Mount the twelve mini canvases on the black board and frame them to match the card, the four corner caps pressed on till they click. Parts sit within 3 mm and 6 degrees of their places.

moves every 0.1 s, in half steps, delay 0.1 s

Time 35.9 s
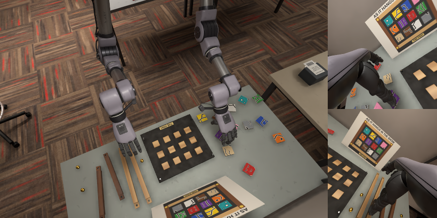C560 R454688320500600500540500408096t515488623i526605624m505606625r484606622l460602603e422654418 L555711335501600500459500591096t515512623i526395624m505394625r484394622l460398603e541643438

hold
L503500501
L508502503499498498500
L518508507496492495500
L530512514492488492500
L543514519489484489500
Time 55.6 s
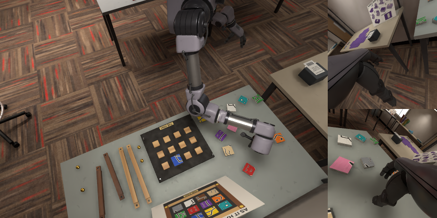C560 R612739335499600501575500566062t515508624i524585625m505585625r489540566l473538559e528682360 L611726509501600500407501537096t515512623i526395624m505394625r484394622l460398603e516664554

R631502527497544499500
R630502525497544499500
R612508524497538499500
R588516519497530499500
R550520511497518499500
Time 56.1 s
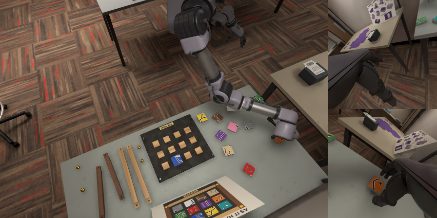C560 R648740343500600502595500531062t515508624i524585625m505585625r489540566l473538559e560677375 L611726509501600500407501537096t515512623i526395624m505394625r484394622l460398603e516664554

R524520505497510499500
R504516500
hold
hold
hold
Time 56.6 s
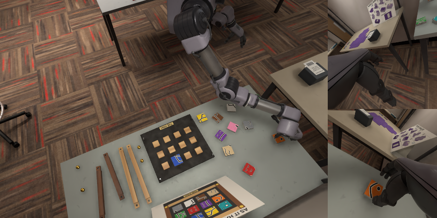C560 R651743343500600501596500526062t515508624i524585625m505585625r489540566l473538559e563675376 L611726509500600500407500537096t515512623i526395624m505394625r484394622l460398603e516664554

hold
hold
R499500498
hold
R499500498
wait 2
R500510500
R499522498498500501500
R499534498
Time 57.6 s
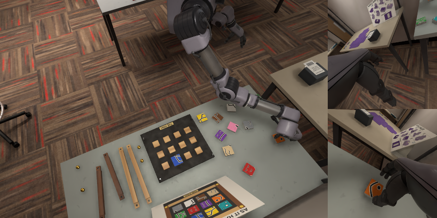C560 R651745343500600500596500526062t515508624i524585625m505585625r489540566l473538559e564675376 L611726509500600500407500537096t515512623i526395624m505394625r484394622l460398603e516664554

R502538499t500502500i500498500m500498500
R502532499t500505500i499494500m500495500
R500524500t500508500i499491500m500491500
R500514500t500510500i499489500m500490500
Rt500501500i500499500m500499500
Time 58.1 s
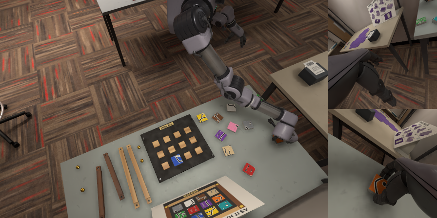C560 R651753343500600500596500526050t515513625i523579625m505579625r489540566l473538559e568671374 L611726509500600500407501537096t515512623i526395624m505394625r484394622l460398603e516664554

Rt501507499i500498500m500499499r500500499l500500499
Rt501514498i500496499m500496498r500500497l500500497
Rt501517497i499492499m500493498
Rt501515498r500500497
Rt501517498i499489499m500490499r500500497l500500498
Rl500500498
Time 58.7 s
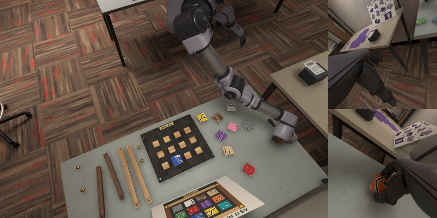C560 R651753343500600500596500526047t515516624i523578625m505578625r489540562l473538556e568671374 L611726509500600500407500537096t515512623i526395624m505394625r484394622l460398603e516664554

Rt501517497m500491498r500500497l500500498
Ri499491499r500501497l500501498
hold
Rt502518497r500501498l500501498
hold
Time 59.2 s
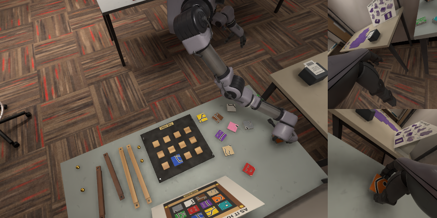C560 R651753343500600500596500526047t514515624i523577626m505577625r488541558l473539553e568671374 L611726509500600500407500537096t515512623i526395624m505394625r484394622l460398603e516664554

Rr500501498l500501498
R500494500
R500486500
R494468500500502500500
R483446501500506500500
R459444500500514500500
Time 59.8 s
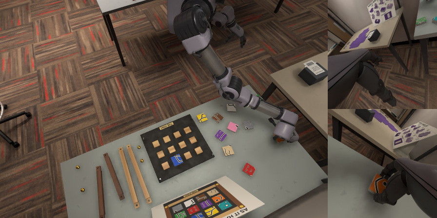C560 R650747343500600500597500525047t515515624i523577626m505577625r488542556l472539551e562676377 L611726509500600500407500537096t515512623i526395624m505394625r484394622l460398603e516664554

R430456499500522500500
R402474498501532502500
R381490496501540502500
R368500497502544499500
R362502498502544499500
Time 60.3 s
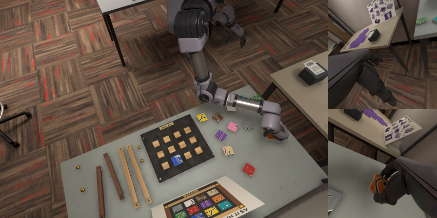C560 R626738342500600499600500497047t515515624i523577626m505577625r488542556l472539551e529691384 L611726509500600500407500537096t515512623i526395624m505394625r484394622l460398603e516664554

R364502497501544502500
R361502496501546502500
R364502497500546500500
R364502497500544500500
R361502496501544502500
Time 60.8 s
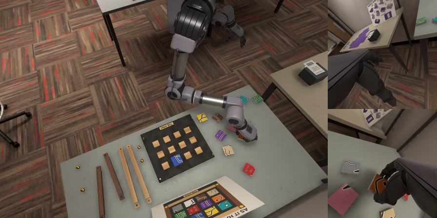C560 R593739342500600500592500460047t515515624i523577626m505577625r488542556l472539551e499691389 L611726509500600500407500537096t515512623i526395624m505394625r484394622l460398603e516664554

R363502495501546502500
R361502496500546500500
R364502497498544501500
R362502498498544501500
R371502498500542500500
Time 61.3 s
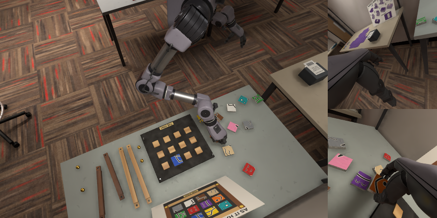C560 R555739341500600500566500425047t515515624i523577626m505577625r488542556l472539551e464675389 L611726509500600500407500537096t515512623i526395624m505394625r484394622l460398603e516664554

R390506497501538502500
R419514498501528502500
R450522500500518500500
R474524500
R492516501
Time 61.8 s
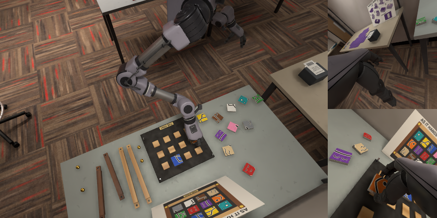C560 R529741341500600500541500409047t515515624i523577626m505577625r488542556l472539551e448658386 L611726509500600500407500537096t515512623i526395624m505394625r484394622l460398603e516664554

R500506500
hold
hold
R499504498
R499510498498502501500
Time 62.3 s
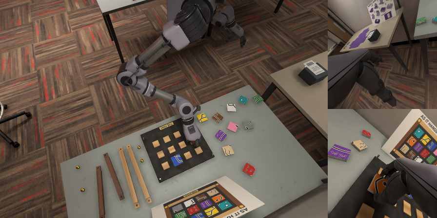C560 R528744340500600500541500409047t515515624i523577626m505577625r488542556l472539551e448659387 L611726509500600500407500537096t515512623i526395624m505394625r484394622l460398603e516664554

R497516499
R498520501
R500518500
R500514500t502514498i500493499m500494499l500501500
R500508500t500505500i500498500m500498500
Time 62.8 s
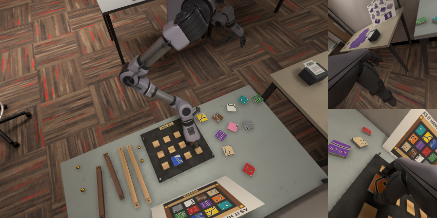C560 R527748340500600499540500408047t515515624i523577626m505577625r488542556l472540551e450662390 L611726509500600500407501537096t515512623i526395624m505394625r484394622l460398603e516664554

Rt500499500i500501500m500501500l500499500
Rl500499500
R500500500t500499500i500501500m500501500
Ri500501500m500501500
Rt500498500i500503500m500502500
Ri500502500
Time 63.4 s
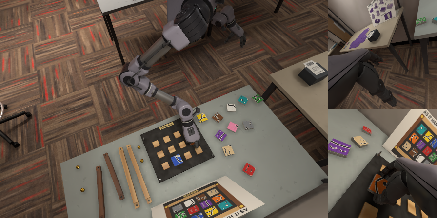C560 R527749340500600500540500408052t515513625i523579626m505579625r488542556l472539551e451662391 L611726509500600500407500537096t515512623i526395624m505394625r484394622l460398603e516664554

R500492500t500499500i500502500r500500501l500500501
R504480498r500499505l500499504
R513464490500496500500t500501500l500498505
R531452480500494500500t500499500i500502500m500502500r500499505l500498505
R559462464501488502500t500496500i500504500m500505500r500499505l500500504
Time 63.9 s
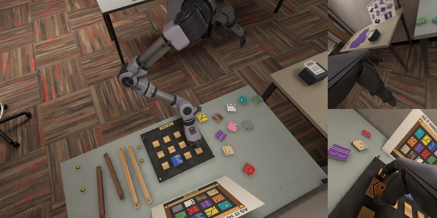C560 R531741338500600500542500409055t515512624i524582626m505581625r488541561l473537556e449659384 L610726509500600500407500537096t515512623i526395624m505394625r484394622l460398603e516664554

R586480453500484500500r500499505l500500503
R604492443500480500500
R612498437500478500500
R613498435500478500500
R612498435500478500500
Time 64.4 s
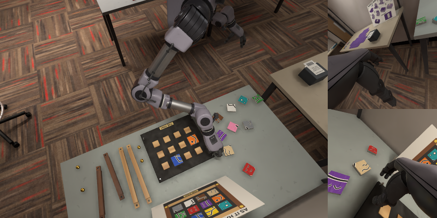C560 R558739322499600500558501419062t515508624i524585626m505586625r489540566l473537559e469673372 L611726509501600500407501537096t515512623i526395624m505394625r484394622l460398603e516664554

R610500436498478501500
R612500435497478499500
R609498439499478498500
R603500441500480500500
R587506450498482501500
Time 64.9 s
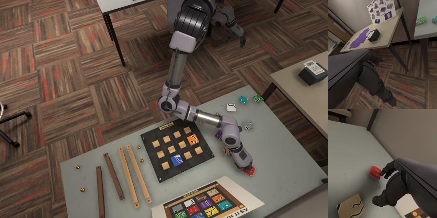C560 R588739305499600501574501433062t515508624i524585626m505586625r489540566l473537559e501683364 L611726509501600500407501537096t515512623i526395624m505394625r484394622l460398603e516664554

R570514460497486499500
R542518476499492498500
R518516490
R503512497498500501500
hold
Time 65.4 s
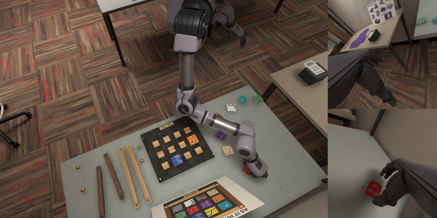C560 R599742299500600500579500438062t515508624i524585626m505586625r489540566l473537559e515684362 L611726509500600500407501537096t515512623i526395624m505394625r484394622l460398603e516664554

hold
hold
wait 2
R500510500
R500522500
R501534502
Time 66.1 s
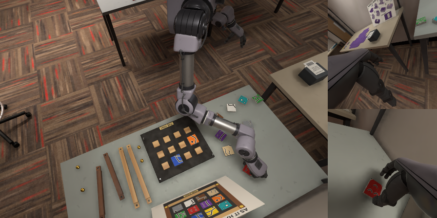C560 R599743299500600500579500438062t515508624i524585626m505586625r489540566l473537559e516684362 L611726509500600500407500537096t515512623i526395624m505394625r484394622l460398603e516664554

R501538502t500502500i500499500m500498500
R500534500t500506500i500496500m500495500
R498526501t500509500i499492500m500491500
Rt500511500i499490500m500490500
R500504500t501500500i500500499m500499500
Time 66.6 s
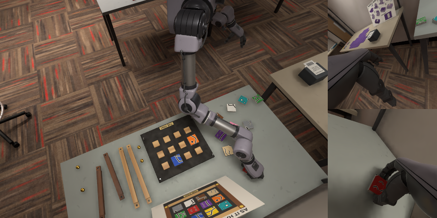C560 R599753299500600500579500438051t515514625i523580626m505579625r489540566l473537559e519685364 L611726509500600500407501537096t515512623i526395624m505394625r484394622l460398603e516664554

Rt501505499i500499499m500498499r500500499
Rt501513498i500497499m500496498r500500497l500500498
Rt501518497i499492499m500492498
Rr500500497l500500497
R500498500t501517497i499490499m500490498r500500497
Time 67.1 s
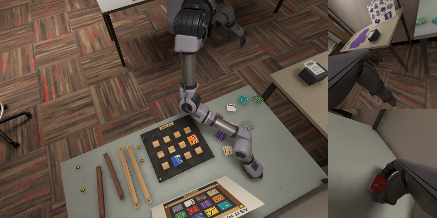C560 R599753299500600500579500438047t515516624i523579625m505579625r489540563l473537557e519685364 L611726509500600500407500537096t515512623i526395624m505394625r484394622l460398603e516664554

R500490500l500500498
R497476499500502500500r500500497l500500498
R486454502500508500500r500501497l500500498
R468440507500516500500
R440448517502534499500r500501498l500501498
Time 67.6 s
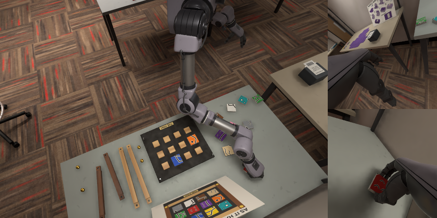C560 R597745299500600499576500435047t515516624i523578625m505578625r488541559l473537554e512685363 L611726509500600500407501537096t515512623i526395624m505394625r484394622l460398603e516664554

R412466524502550499500
R390484532500562500500r500501498l500501498
R377496533501570502500
R373502534503574501500
R373502534500574500500r500501499l500501499
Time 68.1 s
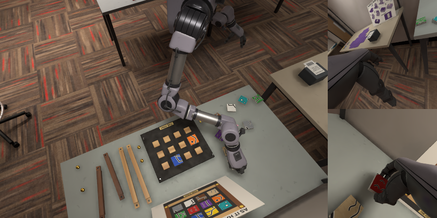C560 R573739306500600500538500408047t515516624i523578625m505578625r488542556l473538552e492683368 L611726509500600500407500537096t515512623i526395624m505394625r484394622l460398603e516664554

R370502536501574502500
R369502534501574502500
R371502533501574502500
R372502532501574502500
R371502533501574502500
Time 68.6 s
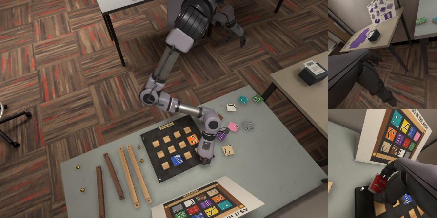C560 R535739316501600500463500407047t515516624i523578625m505578625r488543555l472539551e468673372 L611726509500600500407500537096t515512623i526395624m505394625r484394622l460398603e516664554

R373502534501572502500
R377502533502570504500
R384502529503566503500
R410508523503552501500
R437516516501536502500
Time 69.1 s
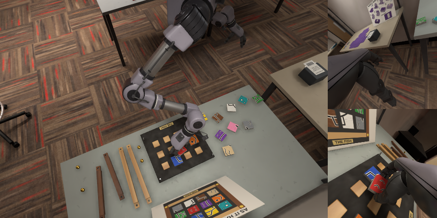C560 R505739325501600499417500444047t515516624i523578625m505578625r488543555l472539551e455656364 L611726509500600500407500537096t515512623i526395624m505394625r484394622l460398603e516664554

R465522510501522502500
R484522504
R496512502503502501500
R500504500
hold
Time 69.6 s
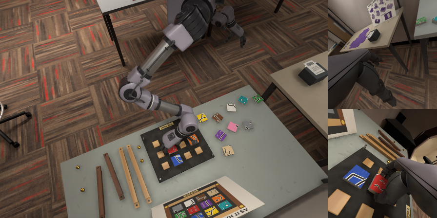C560 R496743327500600500409500460047t515516624i523578625m505578625r488543555l472539551e454654364 L611726509500600500407500537096t515512623i526395624m505394625r484394622l460398603e516664554

hold
R500504500500498500500
R500510500
R501516502498498501500
R501520502498496501500
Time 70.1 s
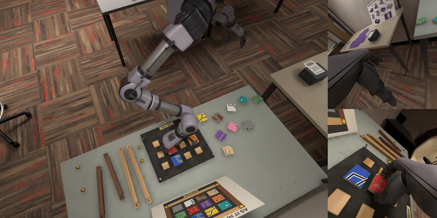C560 R496745327500600500409500459047t515516624i523578625m505578625r488543555l472539551e455657367 L611726509500600500407500537096t515512623i526395624m505394625r484394622l460398603e516664554

R501518502
R500512500t500513498i500493499m500493499l500501500
R500506500t500504500i500498500m500498500
R500504500t500499500i500501500m500501500l500499500
Rl500499500
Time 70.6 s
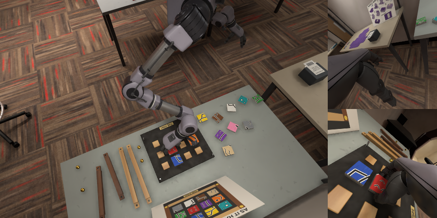C560 R496748327500600500410499457048t514515624i523578625m505578625r488543555l472540551e456660370 L611726509500600500407501537096t515512623i526395624m505394625r484394622l460398603e516664554

Ri500501500m500501500
Rt500499500i500501500m500501500
Ri500502500m500502500
hold
R499492498i500501500m500501500 L500502500
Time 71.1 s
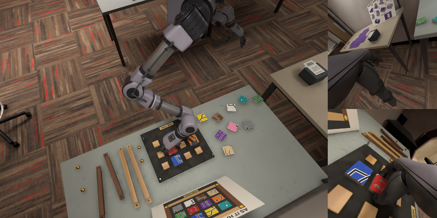C560 R496749327500600500410499457052t514513624i524581625m505581625r488543555l472539551e456661370 L611726509500600500407500537096t515512623i526395624m505394625r484394622l460398603e516664554

R499478498r500498504l500499503
R499454498r500499505l500499504 L499502498
R499436498r500499505l500499505
R499446498t501499500r500499506l500499505
R501466502502500499500
